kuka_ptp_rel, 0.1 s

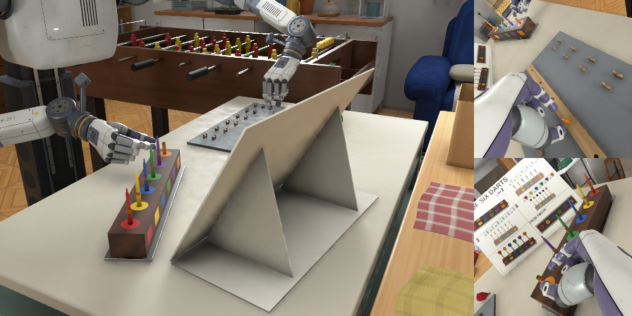R joints -16 25 -46 127 -58 -45 144, 400 -27 80, 62 73 -28, 76 -65 0, 8, tips 15 30 124, 15 64 126, 6 44 74, -10 40 66, -22 39 59. L joints 78 81 -99 89 128 -70 -99, 421 429 70, 0 0 -100, 5 100 0, 11, tips 15 -29 124, 15 -65 125, 6 -44 74, -10 -40 66, -21 -39 60. Torso joints 658. Base. Camera 1148 -628 448, -58 71 -40, 77 63 0

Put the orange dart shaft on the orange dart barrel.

R: PTP_REL {A1 -0.04, A2 -0.01, A3 -0.02, A4 0.03, A5 -0.08, A6 -0.01, A7 0.00}
R: GRIP(7.5)
L: PTP_REL {A1 -0.81, A2 -0.48, A3 -0.17, A4 -0.58, A5 0.22, A6 0.58, A7 -0.47}
L: GRIP(10.9)
